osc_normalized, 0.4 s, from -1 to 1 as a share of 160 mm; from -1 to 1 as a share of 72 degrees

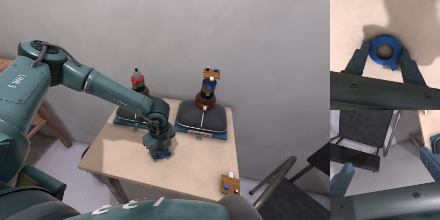R 397 -316 473, 0 0 -100, 0 100 0, 110. L 386 172 15, 0 0 -100, 90 -45 0, 50. Base. Head 23 44. Camera 105 32 539, 66 28 -69, 39 -92 0

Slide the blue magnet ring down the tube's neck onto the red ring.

[0.000, 0.000, 0.000, 0.000, 0.000, 0.000, -1.00, 0.007, 0.006, 0.096, 0.000, 0.000, -0.018, 0.26, 0.000, 0.000, 0.000, 0.000, 0.000]
